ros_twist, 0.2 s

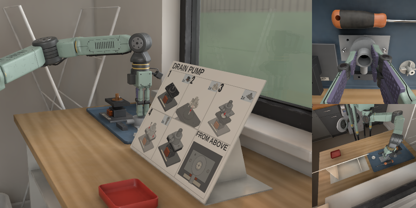R 778 -106 63, 0 0 -100, -20 -98 0, 26. Base. Camera -21 -1272 403, 58 78 -22, 80 -60 0

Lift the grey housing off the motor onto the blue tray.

twist: {linear: {x: 0.000, y: 0.000, z: 0.000}, angular: {x: 0.00, y: 0.00, z: 0.00}}
gripper: {position: 0.050}
cmd_vel: {linear: {x: 0.000, y: 0.000}, angular: {z: 0.00}}
